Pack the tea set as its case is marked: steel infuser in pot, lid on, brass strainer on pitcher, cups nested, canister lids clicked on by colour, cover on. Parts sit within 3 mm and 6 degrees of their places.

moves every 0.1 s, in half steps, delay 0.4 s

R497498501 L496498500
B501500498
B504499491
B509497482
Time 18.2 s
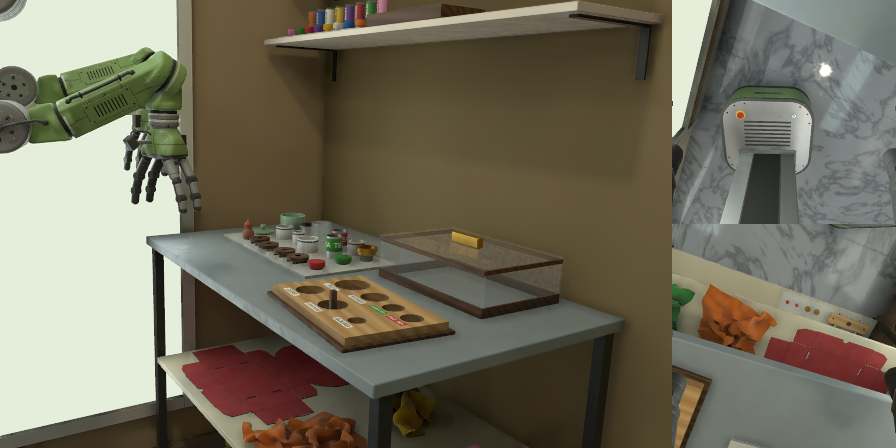C511 R415553575500600500419500559126t518426647i518574647m482574647r482426647e346516553 L384546661500600500581500441126t518574647i518426647m482426647r482574647e314498631

L502500501 B513496472
B517495464
R503502499 B521493456
B525491448
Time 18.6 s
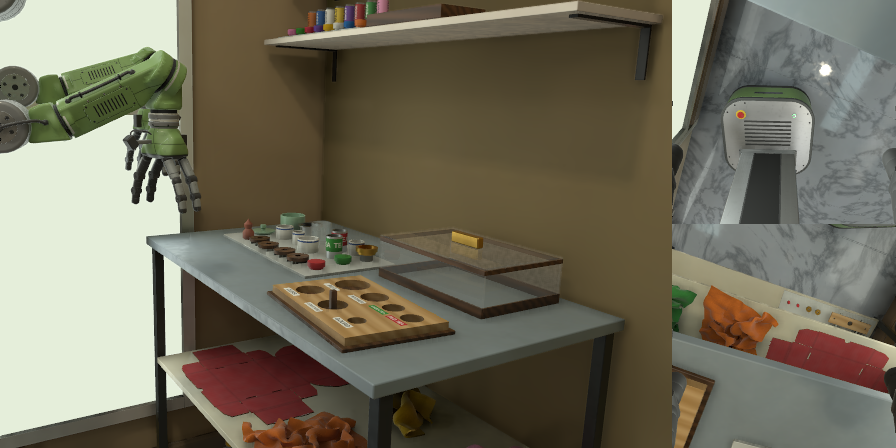C511 R416552574500600500420500560126t518426647i518574647m482574647r482426647e346516553 L386545660500600500580500440126t518574647i518426647m482426647r482574647e315498631

B528491441
B530490435
L497498498 B533488430
B535487425
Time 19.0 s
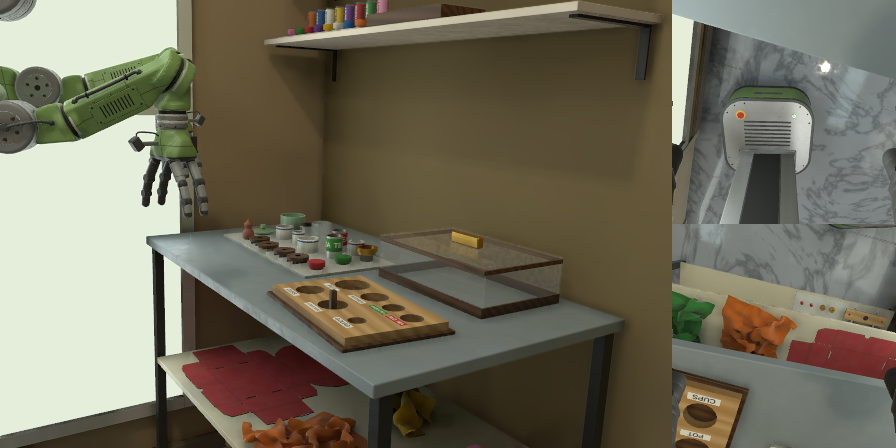C511 R423553564500600500428500569126t518426647i518574647m482574647r482426647e351516551 L403545653500600500572500431126t518574647i518426647m482426647r482574647e328498633

B536487422
B537487420
B538486418
B538486418
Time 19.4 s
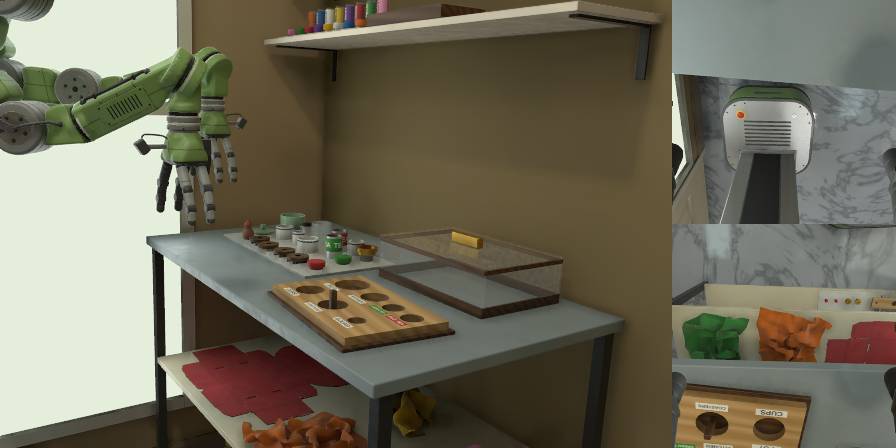C511 R432552546500600500443500582126t518426647i518574647m482574647r482426647e359516548 L431545637500600500557500418126t518574647i518426647m482426647r482574647e352498632

B538486418
B537487420
B536487424
B534488428
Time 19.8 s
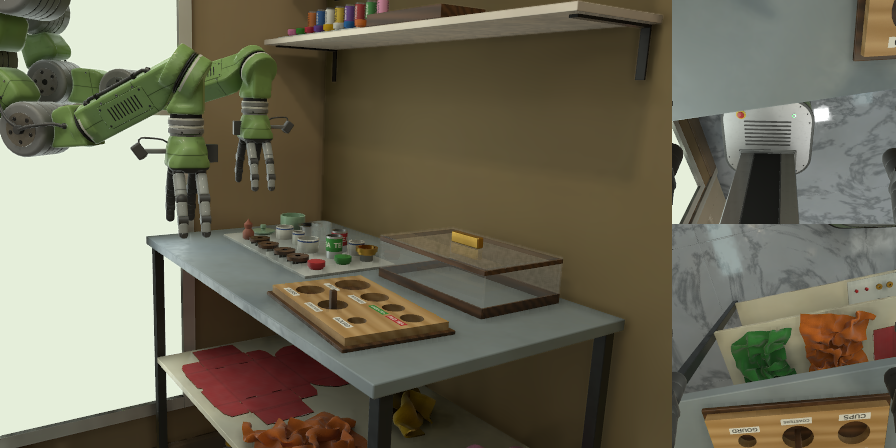C511 R438553521500600500465500594126t518426647i518574647m482574647r482426647e367516541 L459546610500600500535500406126t518574647i518426647m482426647r482574647e381498625

B532489432
B529490438
B526491445
B522493452
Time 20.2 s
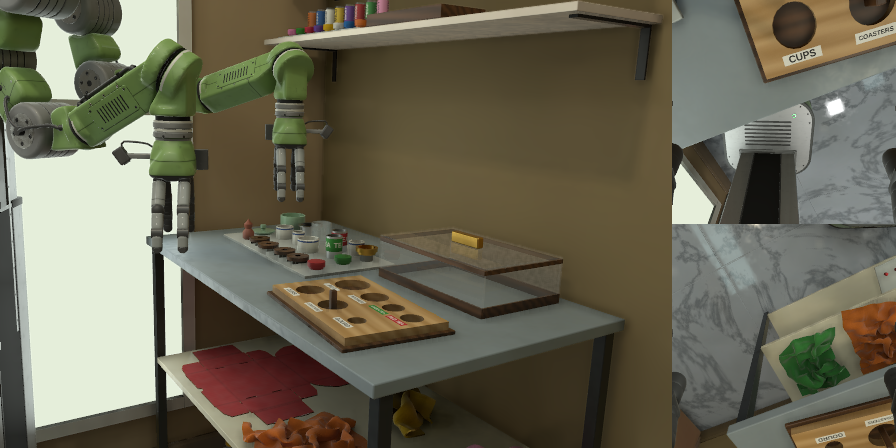C511 R438553497500600500488500599126t518426647i518574647m482574647r482426647e374516533 L479546578500600500512500401126t518574647i518426647m482426647r482574647e407498611

B519494459
B515495467
B511497477
B507498486
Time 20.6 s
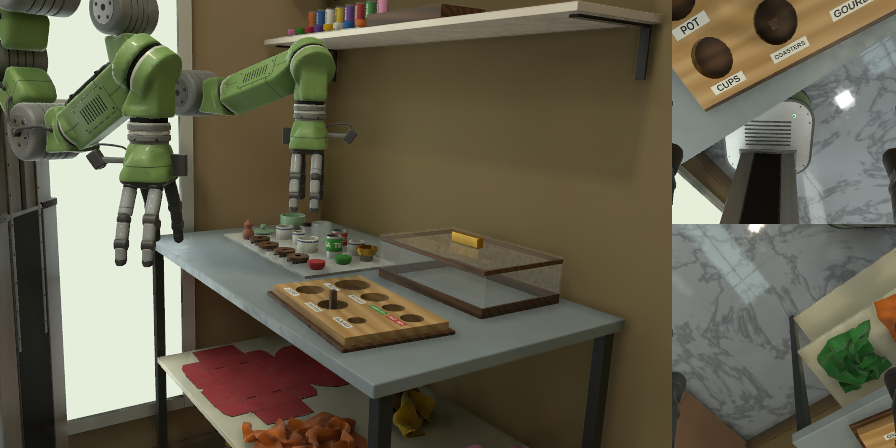C511 R434553477500600500508500600126t518426647i518574647m482574647r482426647e378516524 L490546548500600500493500400126t518574647i518426647m482426647r482574647e428498592

hold
hold
L497496505t500499500i500501500m500501500r500499500 B500500500
L500492516500498500500t500494500i500506500m500506500r500494500
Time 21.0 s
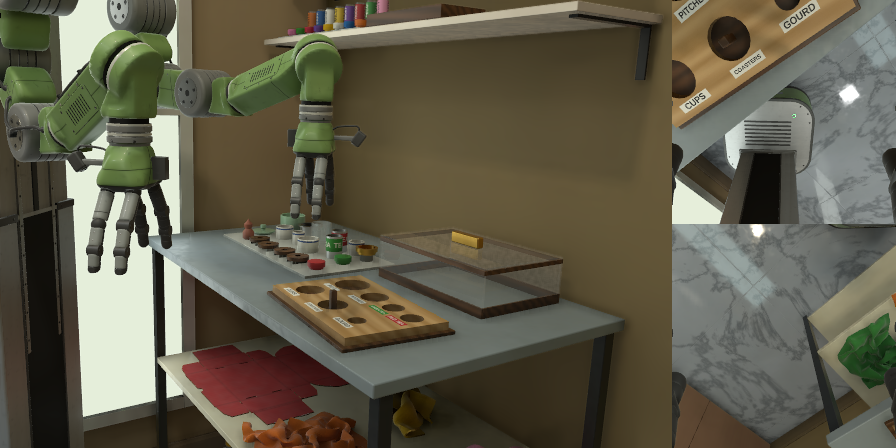C511 R431553470500600500515500599126t518426647i518574647m482574647r482426647e379516521 L492546537500600500485500401126t518574647i518426647m482426647r482574647e433498586

L503490533500494500500t500488500i500512500m500512500r500488500
L506494562500488500500t500489500i500511500m500511500r500489500
L507500589500484500500t500491500i500511500m500511500r500489500
L506508605498482499500t500494500i500511500m500511500r500489500
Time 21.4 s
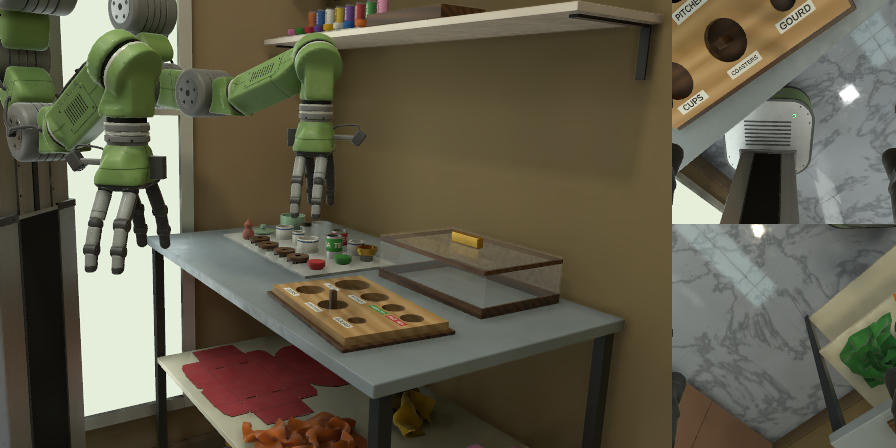C511 R431553469500600500515500599126t518426647i518574647m482574647r482426647e379516520 L492545538500600500485500401126t518572647i518428647m482428647r482572647e434497586

L505510611498480499500t500495500i500511500m500511500r500489500
L505512611500478500500t500495500i500504500m500504500r500496500
L503514610503478499500t500493500i500504500m500504500r500496500
L503516610503478499500i500500499m500500499r500500499
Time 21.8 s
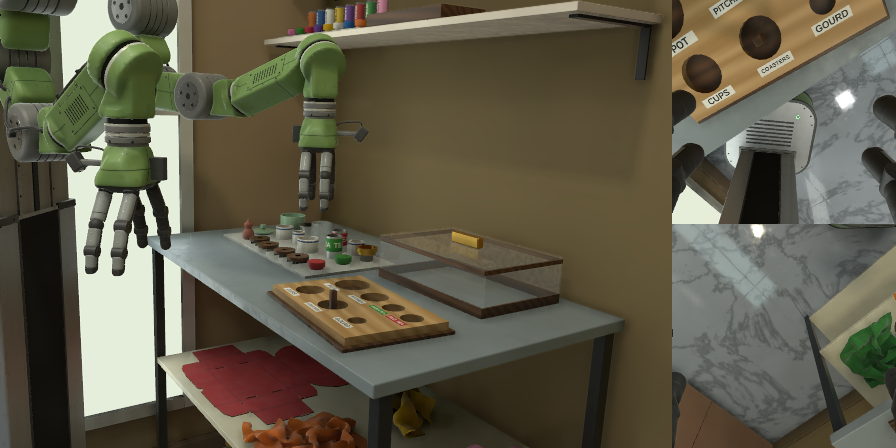C511 R431553469500600500515500599126t518426647i518574647m482574647r482426647e379516520 L494545554500600499496499400099t518558647i518444647m482444647r482557647e430501595

L502516607500478500500t500494500i500517499m500517499r500483499
L500514608500480500500t500502500i500502500m500502500r500498500
L499514609503480499500t500499499i500502500m500502500r500498500
L499514609503478499500i500495500m500495500r500505500
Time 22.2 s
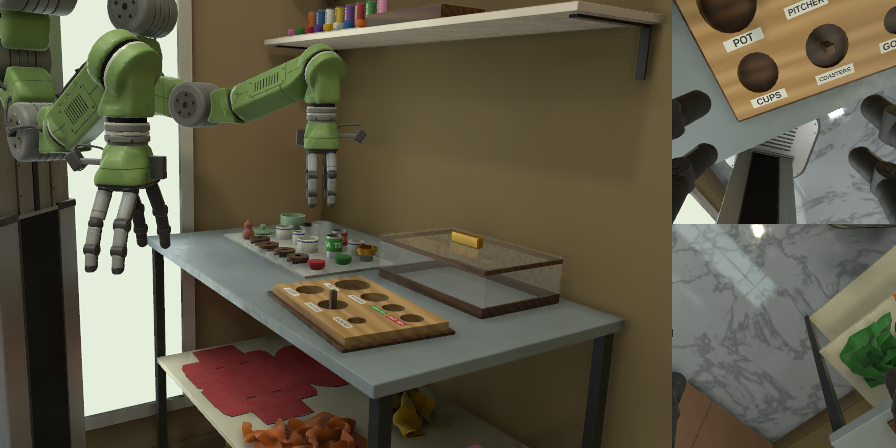C511 R431553469500600500515500599126t518426647i518574647m482574647r482426647e379516520 L494547575501600499510499401086t518552647i518449647m482449647r482551647e426504604

L497514608501478498500t500497500i500497500m500497500r500503500
L492514608501480498500
L492514608501480498500
L492514608501478498500
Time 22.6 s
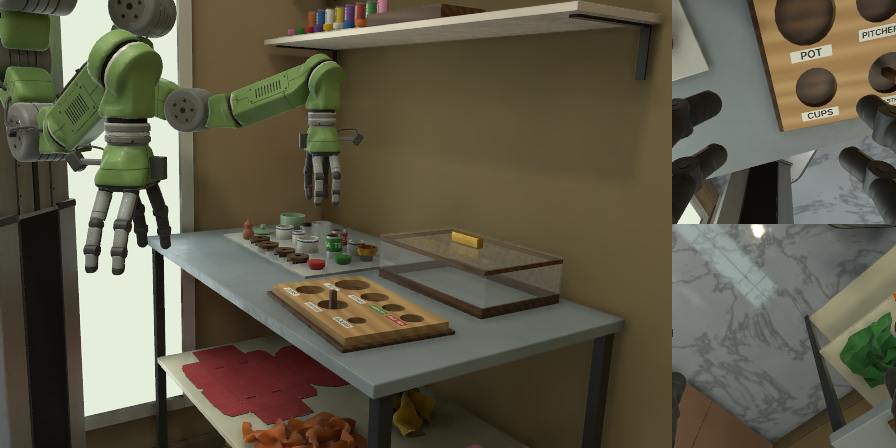C511 R431553469500600500515500599126t518426647i518574647m482574647r482426647e379516520 L494551601502600499528499404078t518549646i518455647m482455647r482545647e420508615

L491514607502478501500
L488514608503480499500
L488514608501480498500
L485514605501478498500
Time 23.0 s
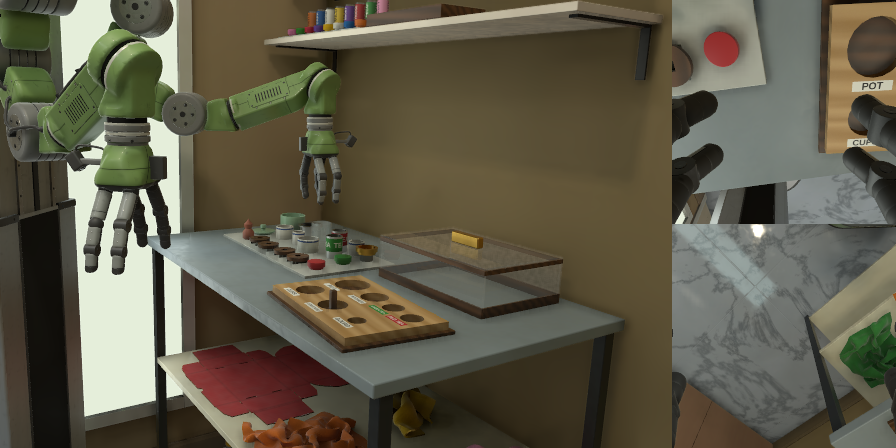C511 R431553469500600500515500599126t518426647i518574647m482574647r482426647e379516520 L493554622503600499541498409079t518547647i518453647m482453647r482547647e416509620

L485514605503478499500
L483514604503478499500
L482512606503480499500
L480512605501480498500
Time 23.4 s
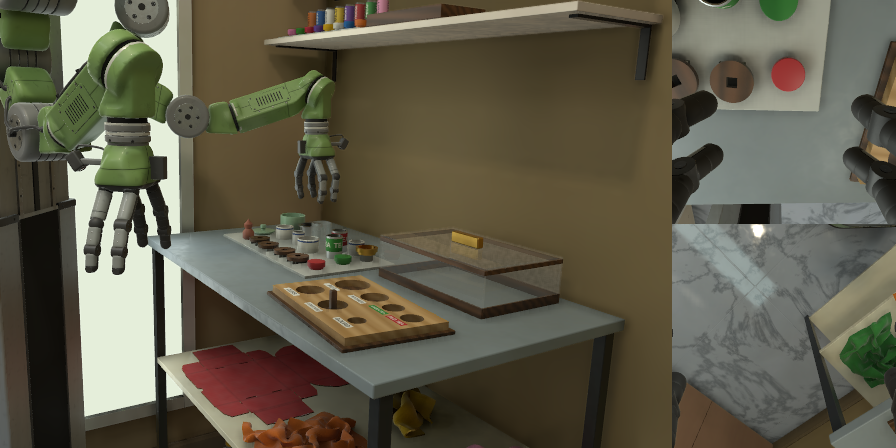C511 R431553469500600500515500599126t518426647i518574647m482574647r482426647e379516520 L490557645504600499555497417079t518547647i518453647m482453647r482547647e415511625

L480514605501478498500
L477514606503478499500
L476512605503480499500
L474512604503480499500
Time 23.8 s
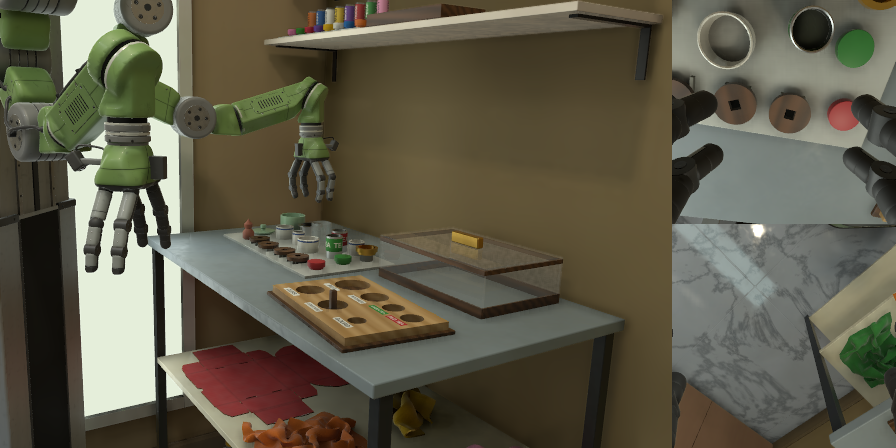C511 R431553469500600500515500599126t518426647i518574647m482574647r482426647e379516520 L486560668504600500568497426079t518547647i518453647m482453647r482547647e416512631

L473514601501478498500
L472514603501478498500
L472512603503480499500
L471512602504480498500
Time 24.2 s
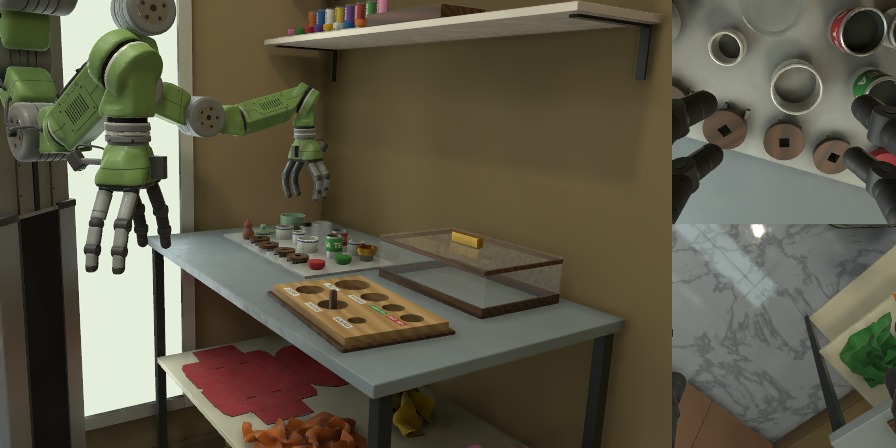C511 R431553470500600500515500599126t518426647i518574647m482574647r482426647e379516520 L481564694505600501580497440079t518547647i518453647m482453647r482547647e420511643

L469512601504478498500
L466514601503478499500
L467516599503480499500
L469520593503480499500
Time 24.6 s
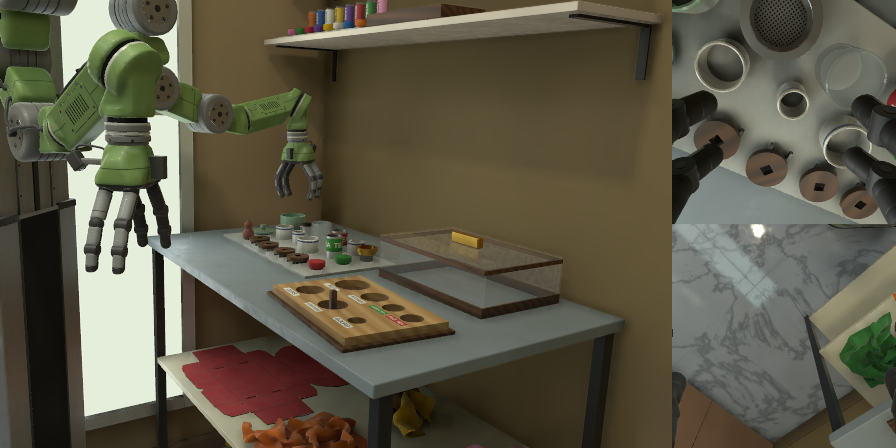C511 R431553470500600500515500599126t518426647i518574647m482574647r482426647e379516520 L475567713505600502587497451079t518547647i518453647m482453647r482547647e422510652

L469524584503482499500
L477526561504488498500
L487522532
L494512510
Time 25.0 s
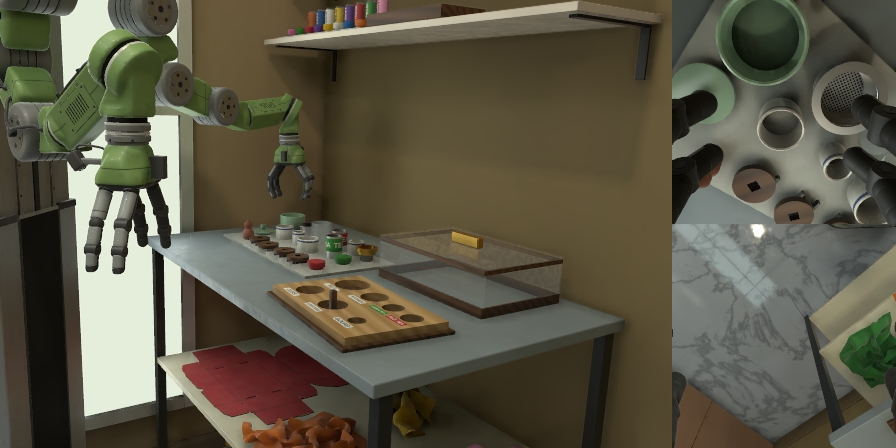C511 R431552470500600500515500599126t518426647i518574647m482574647r482426647e379516520 L467572738505600503595497468079t518547647i518453647m482453647r482547647e423504670

hold
L499498497
L499498497500500500500
hold
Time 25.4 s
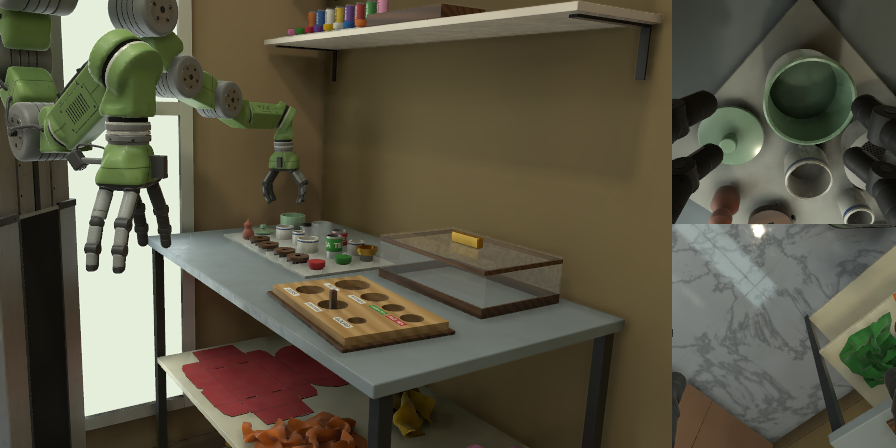C511 R431552470500600500515500599126t518426647i518574647m482574647r482426647e379516520 L463577747505600505596496473079t518547647i518453647m482453647r482547647e424501677

L499500497
L506504494502500497500
L513506489506502494500
L516506489507502493500
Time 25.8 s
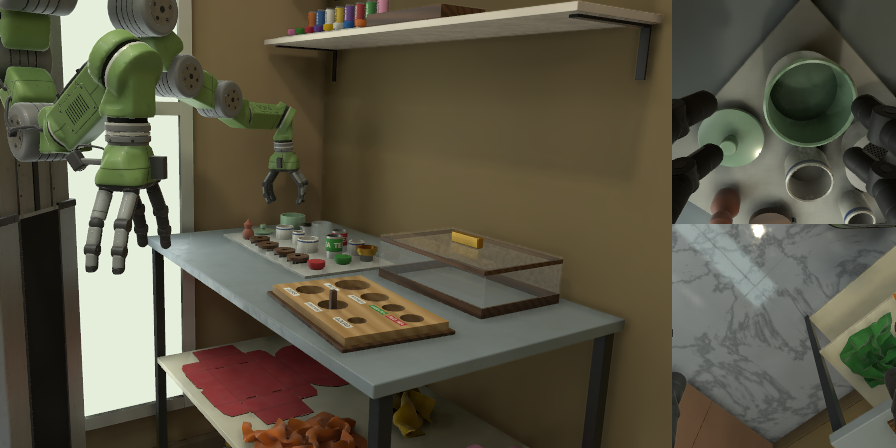C511 R431553470500600500515500599126t518426647i518574647m482574647r482426647e379516520 L463577747505600505596496473079t518547647i518453647m482453647r482547647e424501677

L516506489507502493500
L509504494
hold
hold
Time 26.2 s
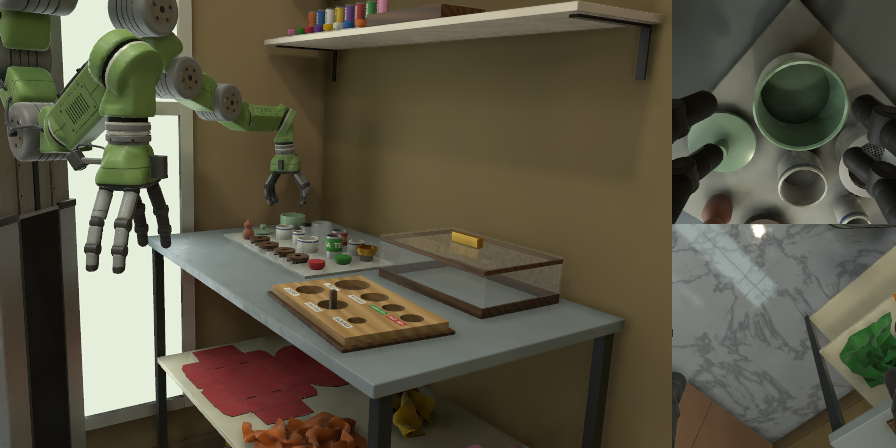C511 R431552470500600500515500599126t518426647i518574647m482574647r482426647e379516520 L466578745509599508596494472079t518547647i518453647m482453647r482547647e423504674

hold
hold
hold
L498496496
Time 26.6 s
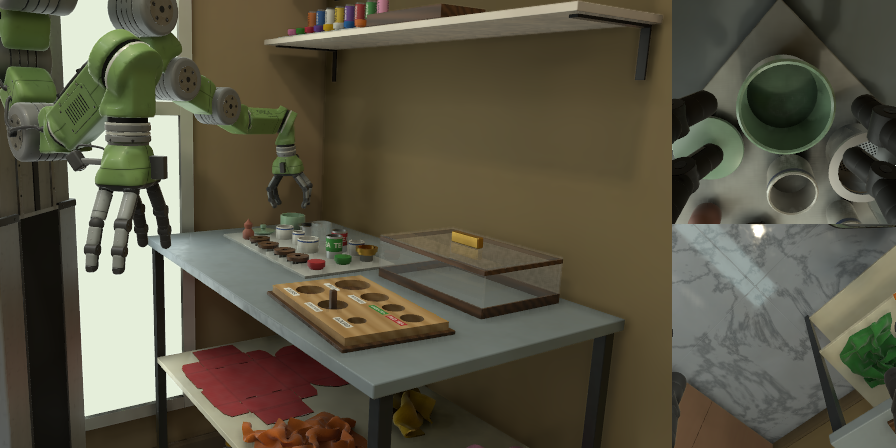C511 R431553470500600500515500599126t518426647i518574647m482574647r482426647e379516520 L468579745510599509595493471079t518547647i518453647m482453647r482547647e423505673

L496496495
hold
hold
hold
L502510501
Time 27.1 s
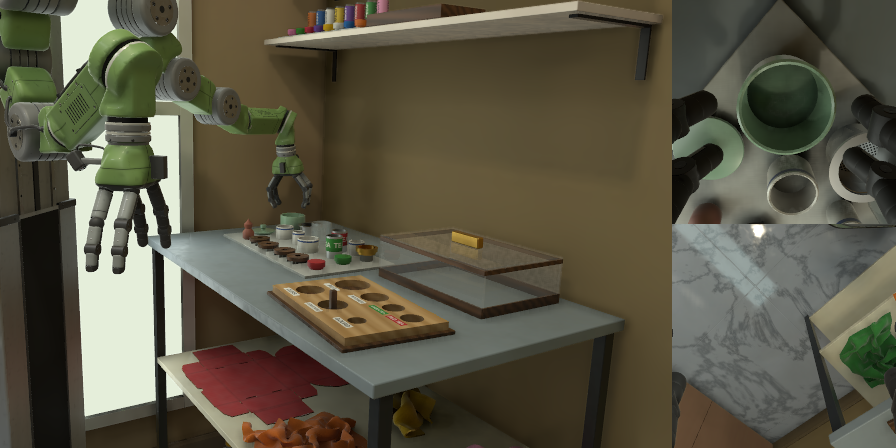C511 R431552470500600500515500599126t518426647i518574647m482574647r482426647e379516520 L468579745510599509595493471079t518547647i518453647m482453647r482547647e423505673

L506524501
L506538501
L503546502
L500538500
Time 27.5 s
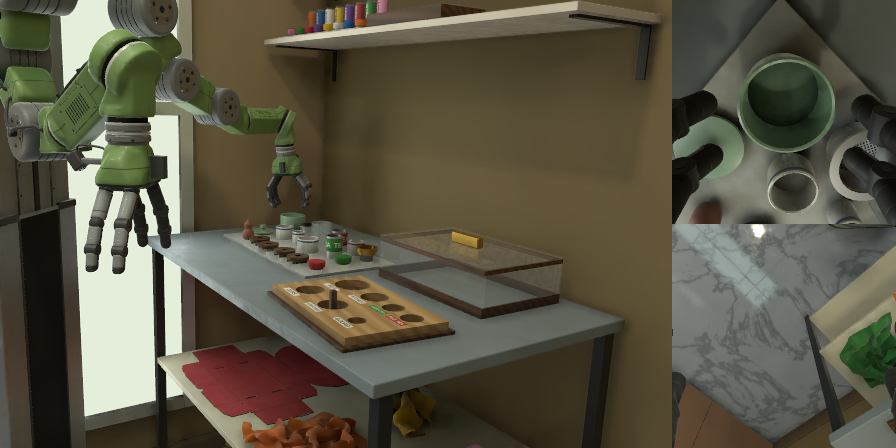C511 R431552470500600500515500599126t518426647i518574647m482574647r482426647e379516520 L468580745510599509596493471079t518547647i518453647m482453647r482547647e423505673

L498524499
L498512499
hold
hold
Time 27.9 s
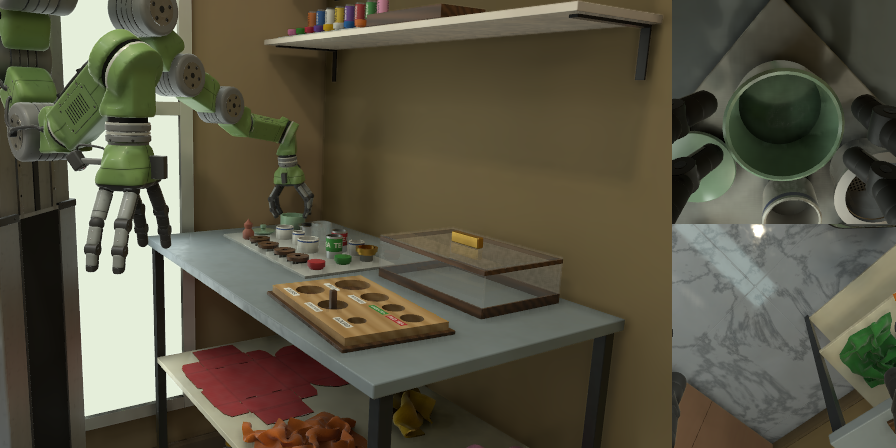C511 R431552470500600500515500599126t518426647i518574647m482574647r482426647e379516520 L469589745510599509596493471079t518547647i518453647m482453647r482547647e425505676

Lt500497500i500503500m500503500r500497500
Lt500495500i500505500m500505500r500495500
Li500505500m500505500r500495500
Lt500496500i500505500m500505500r500495500
Lt500496500i500505500m500505500r500495500
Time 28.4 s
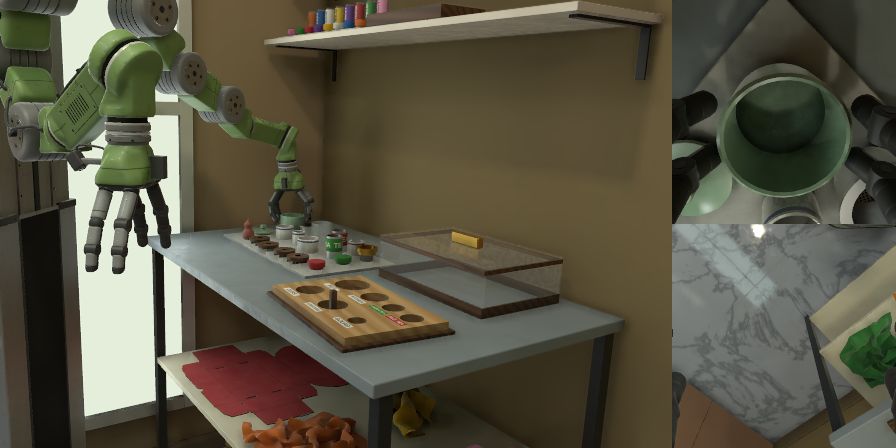C511 R431553470500600500515500599126t518426647i518574647m482574647r482426647e379516520 L469591745510599509595493471078t518547647i518453647m482453647r482547647e426504676

Lt500500499i500505500m500505500r500495500
Lt500499500i500502500m500502500r500498500
Lt500494499i500508499m500508499r500492499
Lt500489499i500514498m500514498r500485498
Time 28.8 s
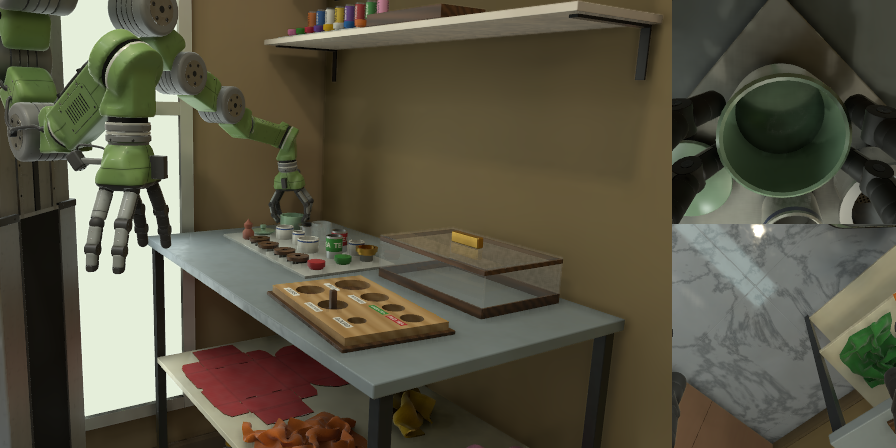C511 R431552470500600500515500599126t518426647i518574647m482574647r482426647e379516520 L469591745510599509595493471068t518543646i518459647m482459647r482541647e426504676

Lt500487498i500518497m500518497r500481497
hold
Lt500488499r500483498
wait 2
L497480498
L497460498
L498432499
L500410493
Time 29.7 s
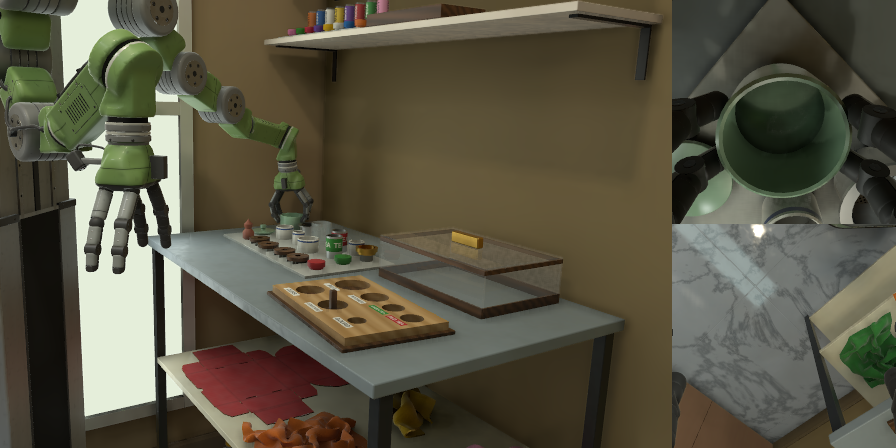C511 R431552470500600500515500599126t518426647i518574647m482574647r482426647e379516520 L469591745510599509595493471064t519540646i518460646m482460646r482539646e426505676

L505406468500498500500
L513420440
L520448414499496502500
L525474398
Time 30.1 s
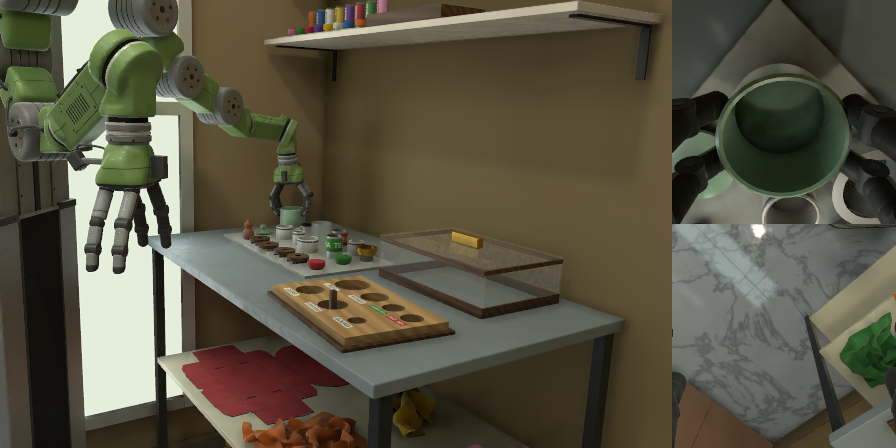C511 R431552470500600500515500599126t518426647i518574647m482574647r482426647e379516520 L469580746510599510595493471064t519540647i518460646m482460646r482539647e424505673

L526494392497498501500
L528500393498496499500
L525504394
L525506394499498502500
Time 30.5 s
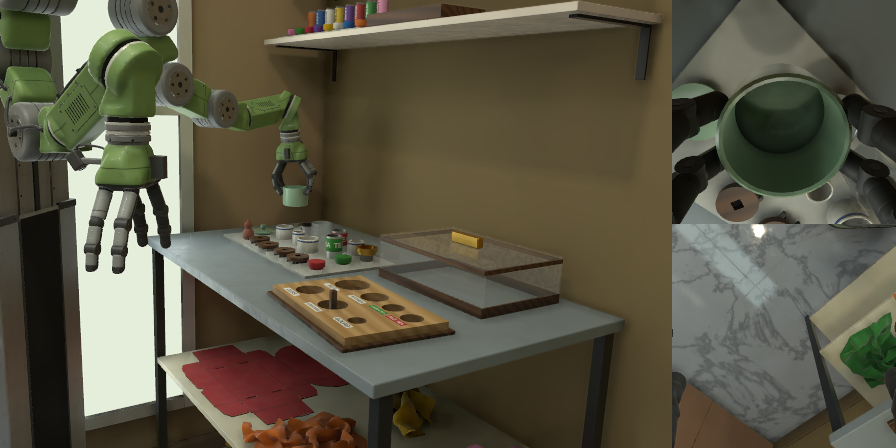C511 R431552470500600500515500599126t518426647i518574647m482574647r482426647e379516520 L472567735510599511596493473064t519540647i518460646m482460646r482539647e423508664

L526506392497496501500
L526504392
L525504394498498499500
L525504394500498500500
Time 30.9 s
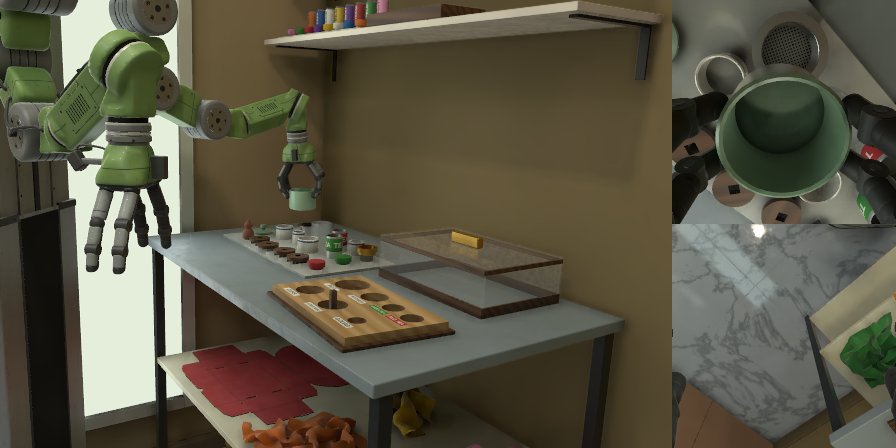C511 R431552470500600500515500599126t518426647i518574647m482574647r482426647e379516520 L479567709510599511597493475064t519540647i518460646m482460646r482539647e420515646

L525506394499496502500
L526504396
L527504395498498499500
L526504396498498499500
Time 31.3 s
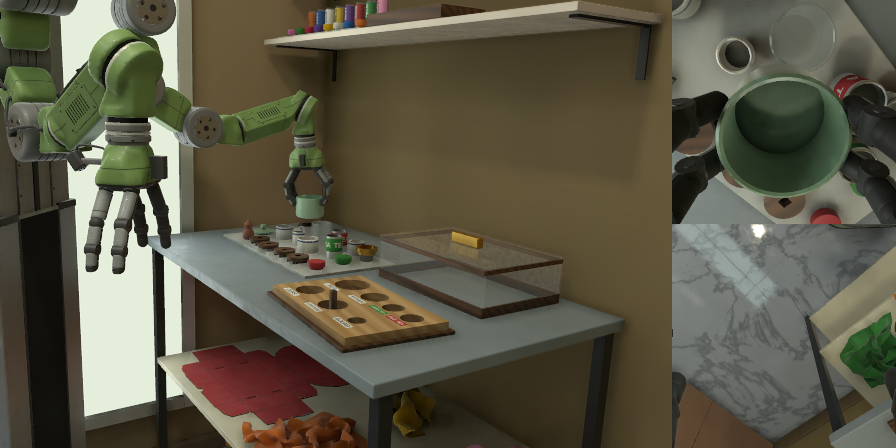C511 R431553470500600500515500599126t518426647i518574647m482574647r482426647e379516520 L485568689510599511597493477064t519540647i518460646m482460646r482539647e418518638

L524506395498496499500
L525504394
L525504394498498499500
L526502396498498499500
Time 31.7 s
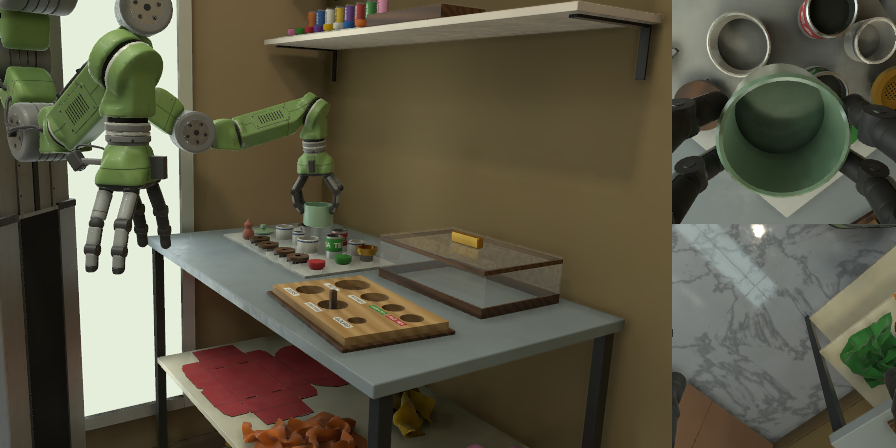C511 R431553469500600500515500599126t518426647i518574647m482574647r482426647e379516520 L492569666509599511598493480064t519540647i518460646m482460646r482539647e416520630

L526504396497496501500
L526504396
L526504396498498499500
L526506396498498499500
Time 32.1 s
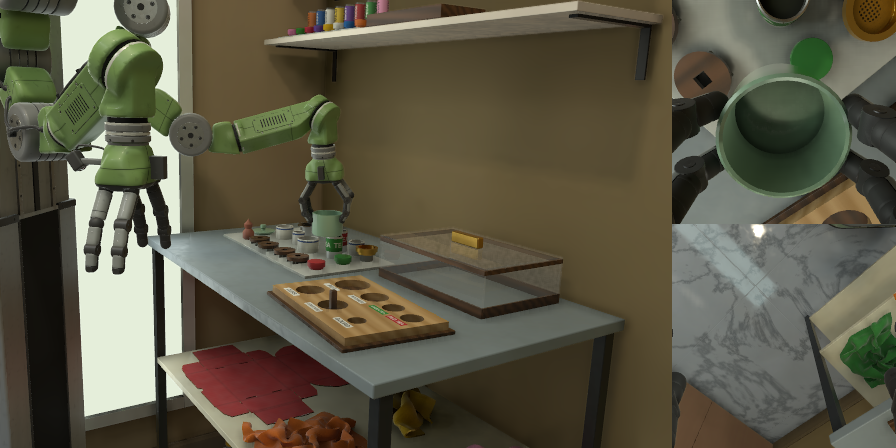C511 R431553469500600500515500599126t518426647i518574647m482574647r482426647e379516520 L498571644509599511598493482064t519540647i518460646m482460646r482539647e418521624

L526510396498496499500
L524518400
L521530408498498499500
L520540421498498499500
